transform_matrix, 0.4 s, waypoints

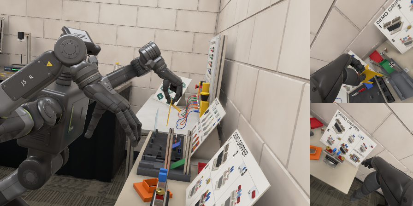R 361 -449 296, 0 0 -100, 100 0 0, 96, tips 15 -12 123, 21 106 124, 4 106 125, -13 107 122, -28 104 102. L 483 74 302, 3 16 -99, -100 2 -2, 0, tips 15 -40 124, 24 -53 125, 7 -53 125, -10 -43 56, -22 -42 51. Base. Camera 511 -1090 524, -8 98 -20, 99 10 10
right matrix: 0.000 1.000 -0.002 0.361 1.000 0.000 0.001 -0.449 0.001 -0.002 -1.000 0.296; gripper: 0.096; thumb: 0.015 -0.012 0.123; index: 0.021 0.106 0.124; middle: 0.004 0.106 0.125; ring: -0.013 0.107 0.122; little: -0.028 0.104 0.102
left matrix: -0.014 -1.000 0.027 0.483 -0.987 0.018 0.162 0.074 -0.162 -0.024 -0.986 0.302; gripper: 0.000; thumb: 0.015 -0.040 0.124; index: 0.024 -0.053 0.125; middle: 0.007 -0.053 0.125; ring: -0.010 -0.043 0.056; little: -0.022 -0.042 0.051
base: 0.000 0.000 0.000

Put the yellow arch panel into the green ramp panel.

right matrix: 0.000 1.000 -0.001 0.361 1.000 0.000 0.001 -0.449 0.001 -0.001 -1.000 0.296
left matrix: -0.020 -1.000 0.006 0.499 -0.986 0.021 0.165 0.020 -0.165 -0.002 -0.986 0.317; thumb: 0.016 -0.050 0.120; index: 0.023 -0.049 0.123; middle: 0.006 -0.047 0.122; ring: -0.010 -0.044 0.056; little: -0.021 -0.042 0.051
